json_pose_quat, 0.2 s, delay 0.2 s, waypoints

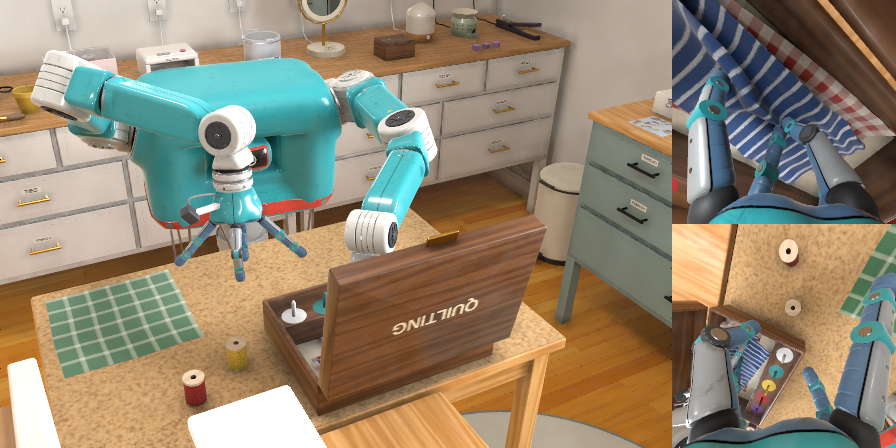R 550 -96 188, 21 -1 -98, -95 25 -20, 70, tips 0 -42 123, 97 0 108, 0 42 123, -96 0 109. L 628 108 29, 10 3 -99, 99 0 10, 0, tips 0 6 126, 75 0 122, 0 -5 127, -75 0 122. Base. Camera 1474 -245 794, -82 27 -50, 32 95 0
{"right": {"position": [0.550, -0.096, 0.188], "rotation": [0.079, -0.608, 0.787, -0.067], "gripper": 0.070, "thumb": [0.000, -0.042, 0.123], "index": [0.097, 0.000, 0.108], "middle": [0.000, 0.042, 0.123], "ring": [-0.096, 0.000, 0.109]}, "left": {"position": [0.628, 0.108, 0.029], "rotation": [0.024, 0.705, 0.707, 0.048], "gripper": 0.000, "thumb": [0.000, 0.006, 0.126], "index": [0.075, 0.000, 0.122], "middle": [0.000, -0.005, 0.127], "ring": [-0.075, 0.000, 0.122]}, "base": [0.000, 0.000, 0.000]}

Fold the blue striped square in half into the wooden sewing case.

{"right": {"position": [0.550, -0.095, 0.188], "rotation": [0.078, -0.607, 0.788, -0.069]}, "left": {"position": [0.632, 0.107, 0.037], "rotation": [0.036, 0.696, 0.715, 0.063], "thumb": [0.000, -0.009, 0.117], "index": [0.077, 0.000, 0.121], "middle": [0.000, 0.018, 0.115]}, "base": [-0.001, 0.000, 0.000]}
